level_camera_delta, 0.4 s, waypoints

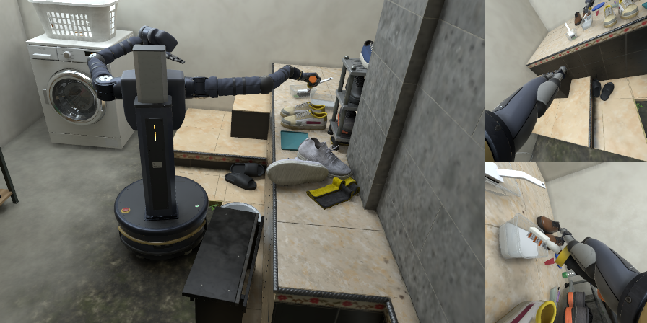R 492 744 2073, 65 71 -26, 67 -39 63, 0, tips 65 96 78, 21 41 88, 5 38 82, -11 38 76, -29 41 67. L -418 708 2185, 18 98 -7, -90 14 -40, 28, tips 55 -104 75, 26 -141 101, 4 -154 102, -18 -145 98, -40 -123 85. Base. Camera 1564, 3 53 85, 100 -6 0

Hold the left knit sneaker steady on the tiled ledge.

R533504499495504501500t499499502i500499493m500501492r500500495l500500499 L500500500500500500501t501500500i501497496m500501500r500500500l500500500 B500500500
